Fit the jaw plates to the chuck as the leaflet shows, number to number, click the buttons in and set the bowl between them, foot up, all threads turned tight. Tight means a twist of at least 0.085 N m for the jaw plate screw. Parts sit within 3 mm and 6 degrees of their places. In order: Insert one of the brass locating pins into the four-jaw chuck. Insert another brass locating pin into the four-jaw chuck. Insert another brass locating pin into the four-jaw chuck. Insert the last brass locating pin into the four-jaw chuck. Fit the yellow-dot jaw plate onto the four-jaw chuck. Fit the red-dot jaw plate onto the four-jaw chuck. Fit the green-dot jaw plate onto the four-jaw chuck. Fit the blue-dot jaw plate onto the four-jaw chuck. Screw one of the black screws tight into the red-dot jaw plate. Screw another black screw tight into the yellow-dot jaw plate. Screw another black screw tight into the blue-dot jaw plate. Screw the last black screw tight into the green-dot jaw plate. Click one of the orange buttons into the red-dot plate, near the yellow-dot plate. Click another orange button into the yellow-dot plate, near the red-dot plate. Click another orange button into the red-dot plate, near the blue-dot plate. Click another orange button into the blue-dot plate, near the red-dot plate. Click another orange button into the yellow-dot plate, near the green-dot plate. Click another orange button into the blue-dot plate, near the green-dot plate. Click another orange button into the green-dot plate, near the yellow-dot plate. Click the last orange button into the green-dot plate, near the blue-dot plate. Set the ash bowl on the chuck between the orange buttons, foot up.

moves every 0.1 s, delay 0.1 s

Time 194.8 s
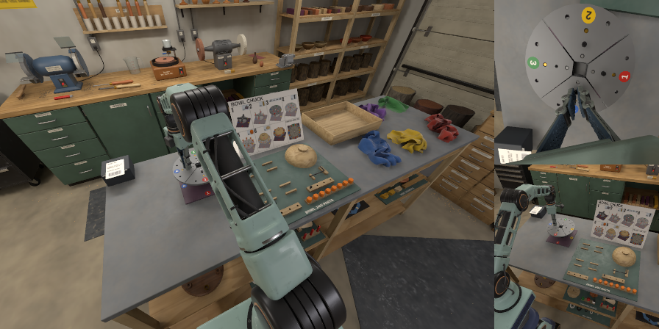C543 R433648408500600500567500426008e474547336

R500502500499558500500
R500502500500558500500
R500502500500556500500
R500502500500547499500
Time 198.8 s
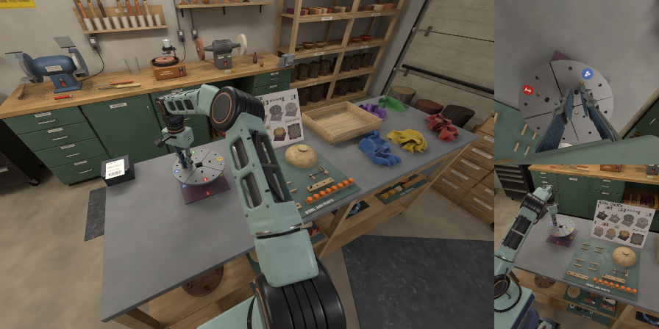C543 R433648407500600500404500529018e493553347

R500501500500494500482
Re503503502
R500500500
hold
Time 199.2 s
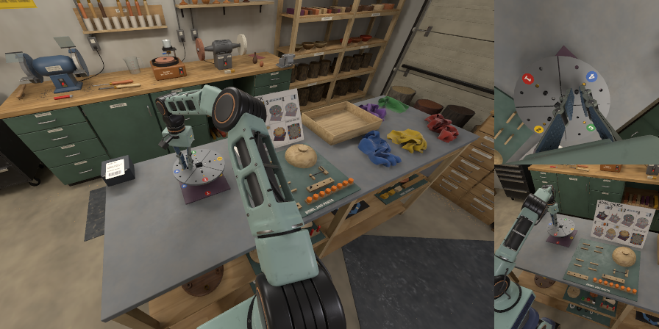C543 R433649407500600500401500513012e494554348

hold
hold
R500501500500502500500
R500501500500512500500
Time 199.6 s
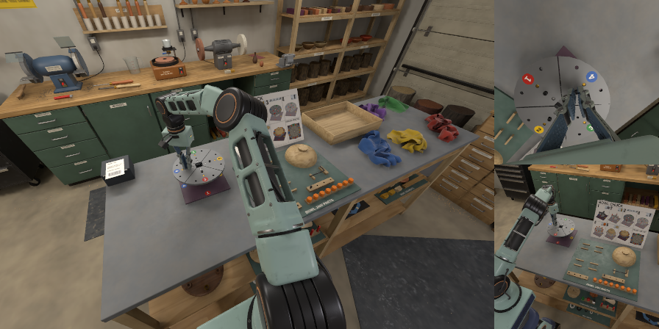C543 R433648407500600500401500513008e494554348

R500501500500524500500
R500501500500538500500
R500501500500549500500
R500501500500555500500
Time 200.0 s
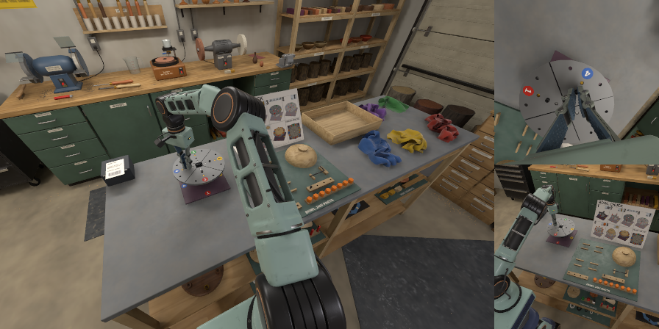C543 R433648407500600500407500537008e492553347

R500501500500556500500
R500501500500555500500
R500501500500555500500
R500501500500555500500
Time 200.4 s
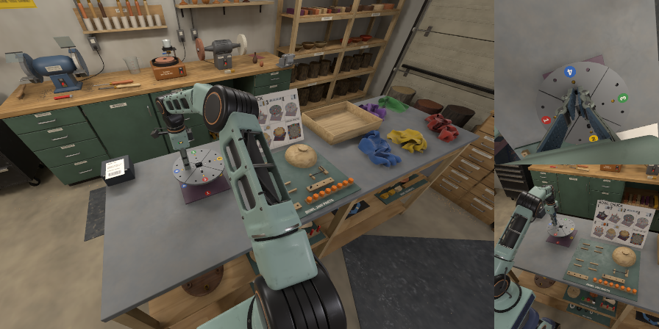C543 R433648408500600500473500596008e488550344

R500501500500556500500
R500501500500556500500
R500501500500556500500
R500501500500555500500
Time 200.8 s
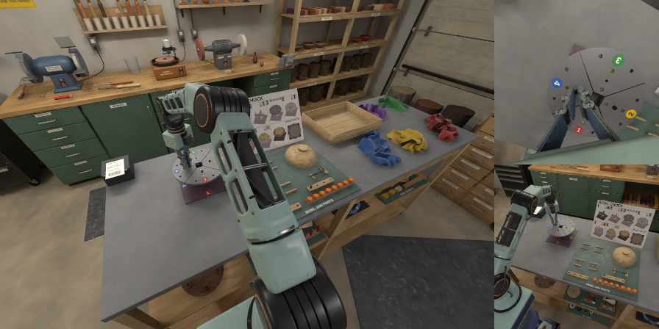C543 R433648408500600500553500585008e484549341

R500501500500555500500
R500501500500555500500e494498496
R500501500500554501500
R500501500500555501500
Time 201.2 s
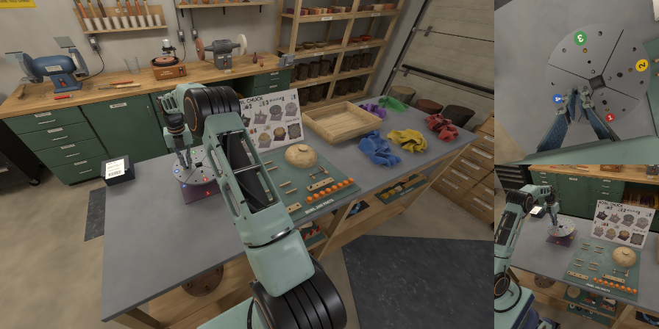C543 R433648408500600500598500519008e480548339

R500501500500555500500
R500501500499555500500
R500501500499555500500
R500501500500555499500
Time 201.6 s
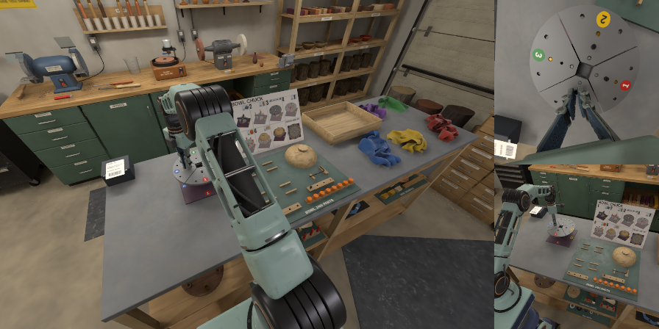C543 R434649408500600500580500440008e476547337

R500501500500555499500
R500501500500554500500
R500502500500554500500
R500502500500544500500
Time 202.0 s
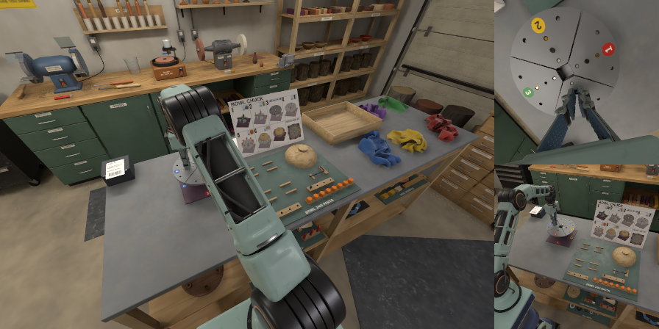C543 R433648408500600500511500401008e472548334

R500502500500532499500
R500502500500518500500
hold
hold
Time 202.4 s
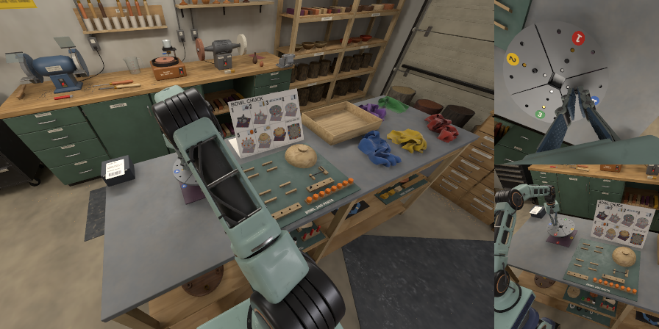C543 R433648408500600500464500407009e469548332

R500502500499500499511
hold
R500502500500499500500
hold
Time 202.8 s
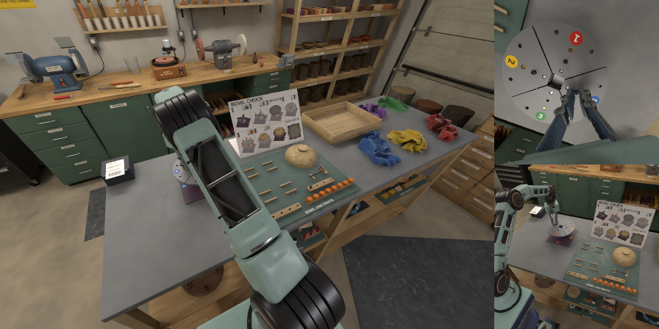C543 R434649408500600500461500408016e469549332

hold
hold
R500491500
R504481500500498500505
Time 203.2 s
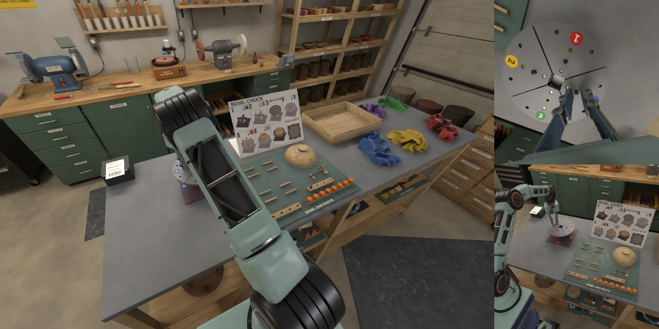C543 R433648408500600500461500408019e469548332

R522480499500493500500
R543488497500488500500
R555496496500484500500
R561501495500482500500
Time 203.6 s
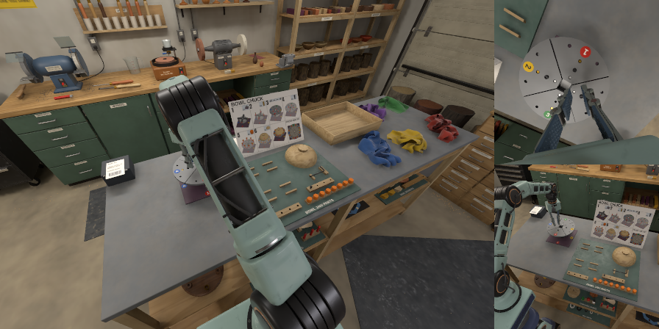C543 R443642407500600500470500405024e474541330

R563504495500481500500
R565504496500481500500
R564505496500482499500
R563507495500482499500e534489502
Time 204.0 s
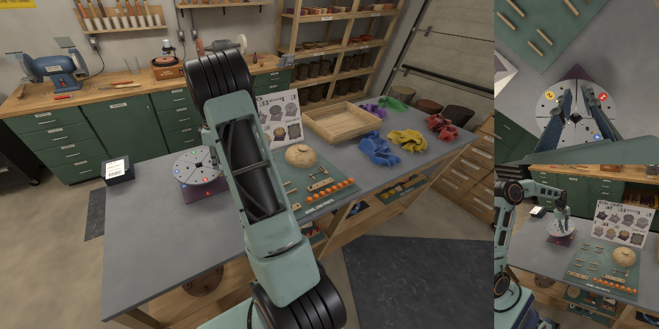C543 R470643405499600501497501400024e488530329

R562510495499482499500
R564511496499482500500
R563513496500482500500
R563514496500482499500
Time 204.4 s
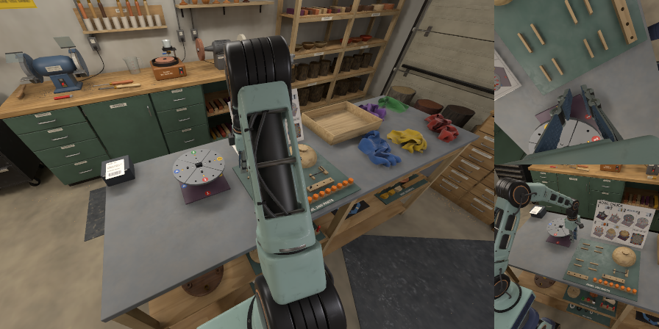C543 R498647402500600500524500403024e503527329

R561514496500482499500
R561514496500482500500
R564513496500482500500
R563513495500482500500
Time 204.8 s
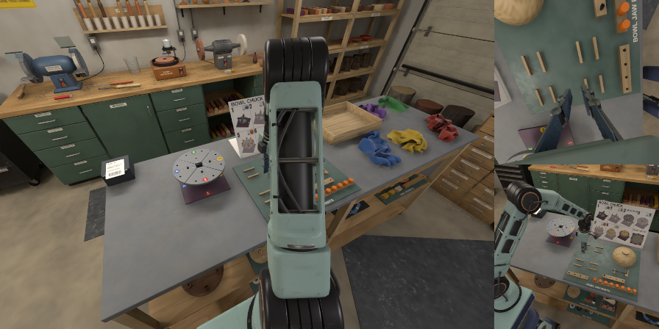C543 R525653400500600500549500413024e517527332

R563514496500481499500
R562514496501482499500
R559513496501483499500e538512501
R553511496500485500500
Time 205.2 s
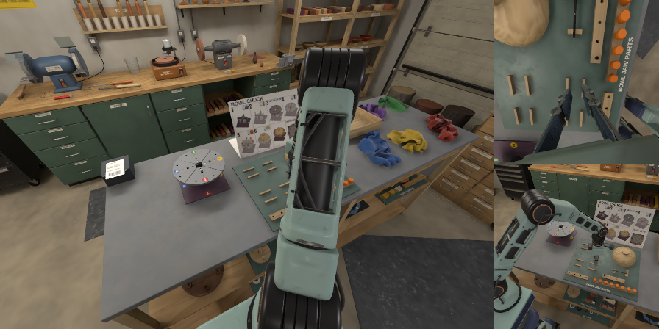C543 R552659398500600500571500430024e533531333

R541508497500488500500
R526506498500492499500
R511502500
R503501500
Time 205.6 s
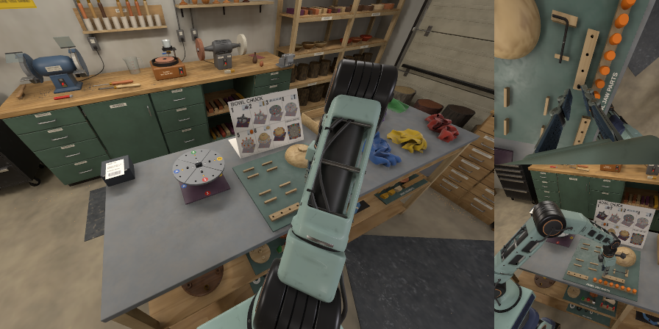C543 R570663396500600500583500444024e544536333

hold
R500500500500500500500
hold
R499500500
hold
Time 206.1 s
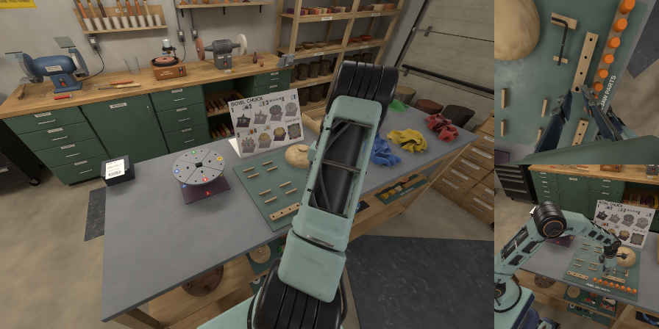C543 R571663396500600500583500445025e545536333

hold
hold
R500506499
R500511499
R500514499
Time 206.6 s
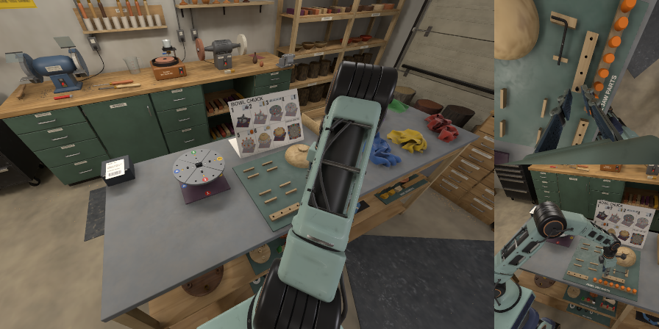C543 R571664396500600500583500444025e545536334

R500512500
hold
hold
R500500500
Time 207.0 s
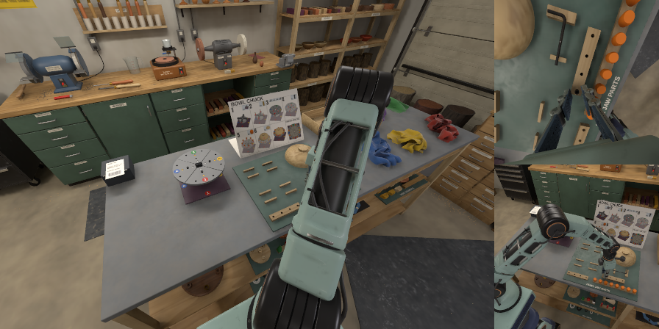C543 R571668396500600500583500444024e546539335

R500500500500500500476
hold
hold
hold
hold
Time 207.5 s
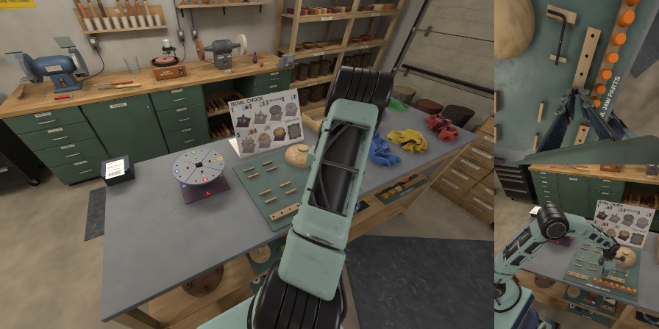C543 R571668396500600500583500445008e546539335

hold
hold
hold
R500490500
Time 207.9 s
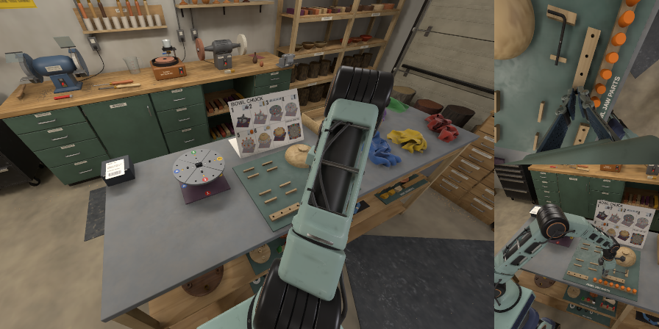C543 R571668396500600500583500444008e546539335

R498479500500499500500
R488472501500492500500
R476472504500482500500
R461478508500470500500
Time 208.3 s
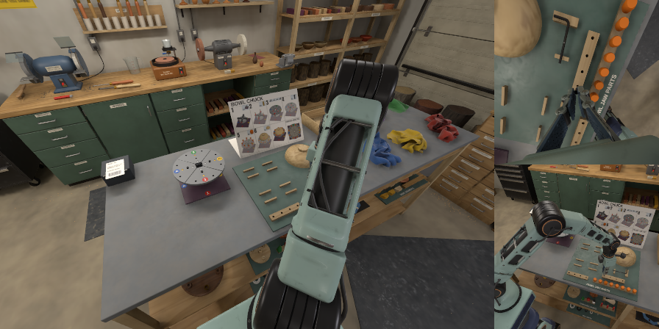C543 R569661396500600500586500448008e544534332

R449484510499461500500
R443487512499456499500
R441487512500454500500
R442487511500455500500
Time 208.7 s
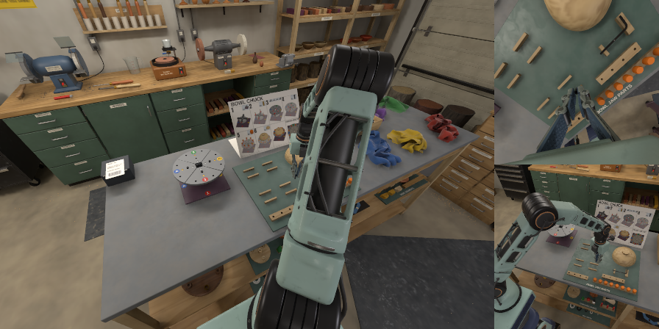C543 R548653401501600500600499501008e537530330

R441487512500455500500
R440487513500454500500e491503506
R442487512500455501500e492506507
R443487512500455501500e488507509
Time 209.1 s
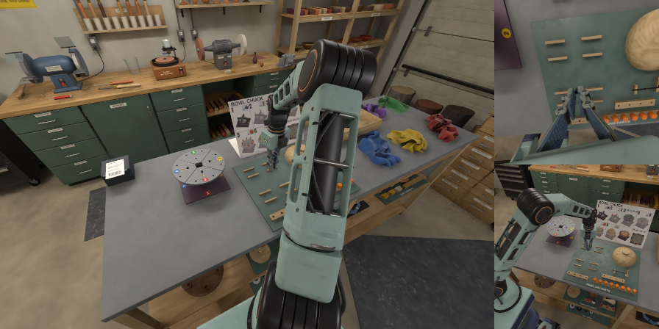C543 R523647406501600500576499564008e532529332

R441487512500455500500e486509512
R440487512500454500500e484512514
R441488512500455500500e482515514
R442490512500455500500
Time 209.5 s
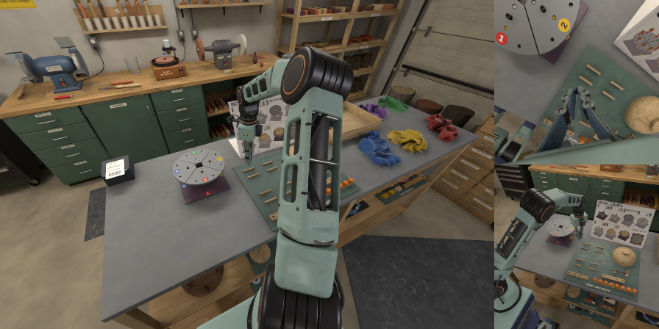C543 R497641411500600500518500598008e525533337

R441492512500454500500
R440496512500454500500
R442498512501455501500
R443499512501456501500
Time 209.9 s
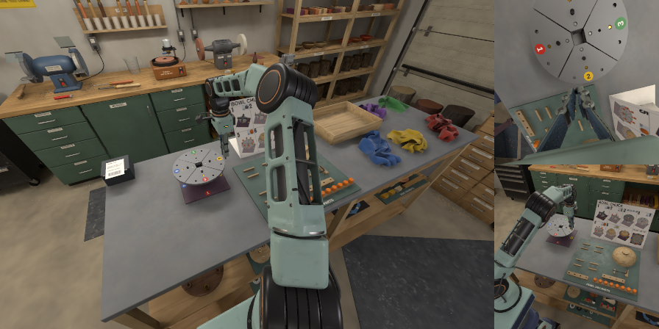C543 R471638417501600499452501588008e514543345

R446499512501458500500
R452499510500463500500
R461499508500470500500
R474500506501479501500
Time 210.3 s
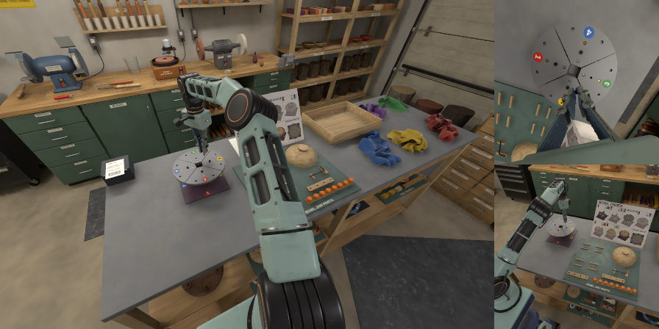C543 R448637422501600499410501543008e498557350

R484500504501487501500
R492499502501493501500
hold
R500499500500500500500
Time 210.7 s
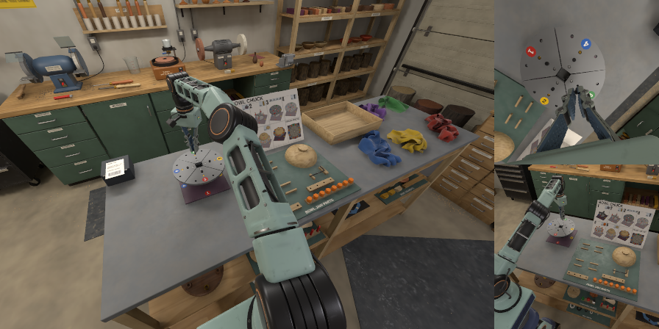C543 R440637423500600500402500521008e489564351

hold
R500501500
hold
hold
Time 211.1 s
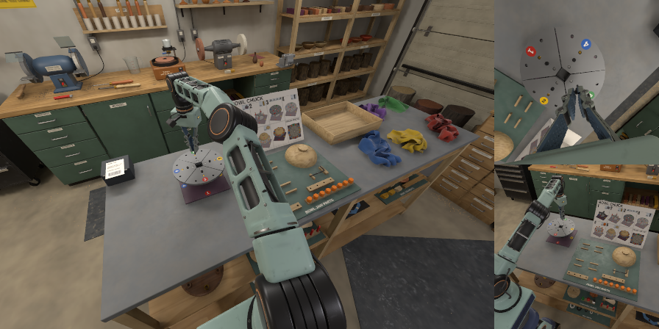C543 R440637424500600500402500521008e489564351

hold
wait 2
R499508502
R499516503
R499518502
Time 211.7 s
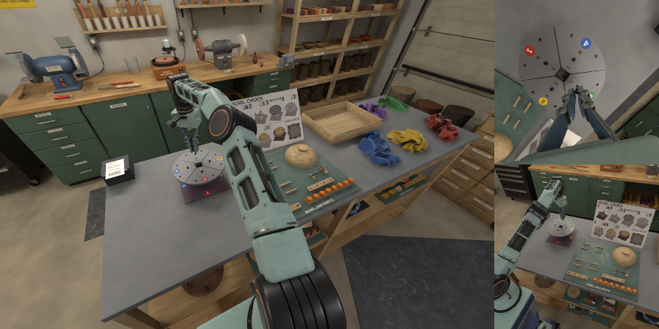C543 R439639424500600500402500521008e489565351

R500514501
hold
R500502500
hold
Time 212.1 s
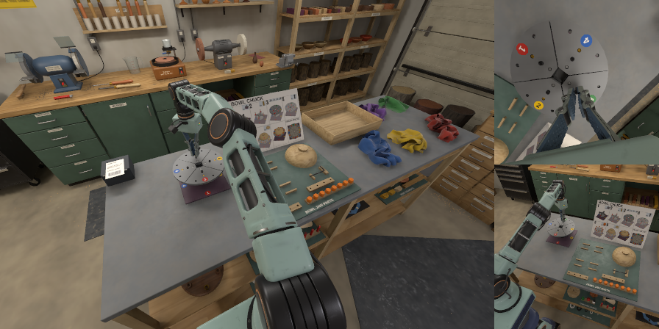C543 R439644424500600500402500521008e489568351

hold
R500506500
R500511500
R500509500
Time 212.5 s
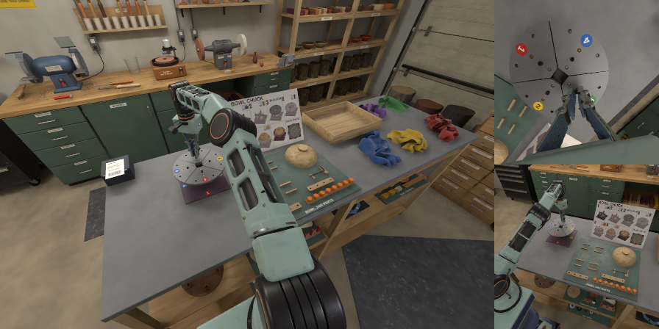C543 R439646424500600500402500521008e489568352

R500503501500502500500
R500500501501512500500
R500500501500525500500
R500500501500541500500
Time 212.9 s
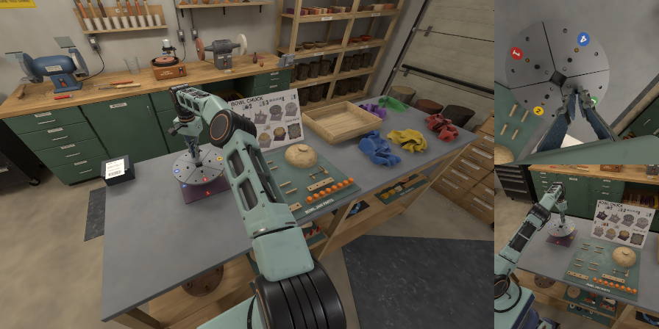C543 R439647424500600500405500533008e489569352

R500500501500553500500
R500500501501558500500
R500500501500558500500e500497498
R500500501500559500500
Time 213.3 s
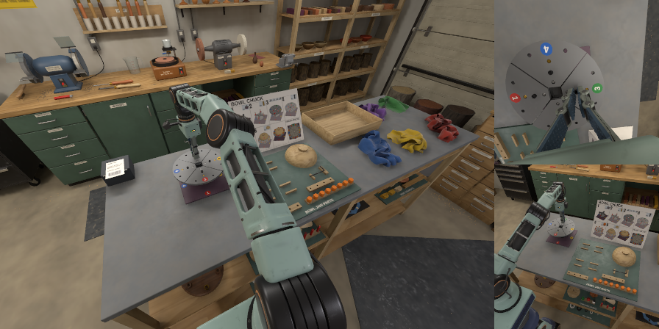C543 R439647424500600500455500589008e487568351

R500500501500558500500
R500500501501558500500
R500500501500558500500
R500500501500560500500
